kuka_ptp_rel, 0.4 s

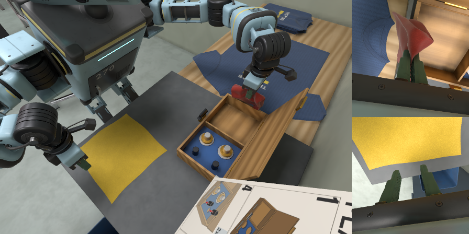R joints 119 79 -74 134 99 -100 -33, 359 -340 946, 1 0 -100, 100 -2 1, 36. L joints 131 24 -94 63 -87 99 -141, 638 208 971, 0 11 -99, -1 -99 -11, 4. Torso joints 359. Base. Camera 718 -310 1464, -38 44 -81, 77 63 -2

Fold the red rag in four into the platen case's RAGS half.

R: PTP_REL {A1 -0.08, A2 -0.03, A3 -0.06, A4 -0.02, A5 -0.08, A6 0.05, A7 0.00}
L: PTP_REL {A1 -3.40, A2 -12.76, A3 -4.46, A4 -6.70, A5 -4.34, A6 0.33, A7 5.53}
L: GRIP(0.0)
